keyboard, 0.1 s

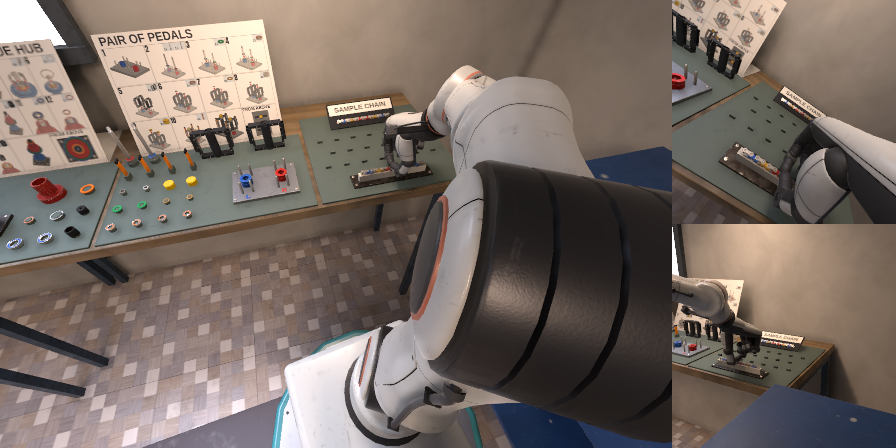R 141 482 573, -6 100 3, -23 -4 97, 0, tips 24 57 152, 27 72 153, 9 62 94, -14 59 84, -30 58 76. Base. Camera 510, -1 78 63, 100 1 0

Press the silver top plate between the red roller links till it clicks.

> r6 thumb 0 -1 1 index 0 1 1 middle 0 0 1
